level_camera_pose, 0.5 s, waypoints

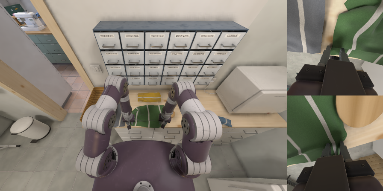R 170 816 338, 0 100 0, 98 0 -18, 32. L -119 815 335, 0 100 0, 100 0 -1, 32. Base. Head 0 52. Camera 830, 0 78 62, 100 0 0
R543704334500600500598500482032 L470704334500600500600500499032 B500500500 E500500

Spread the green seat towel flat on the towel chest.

R543705334500600499598500482032 L469693341500600502600500500026
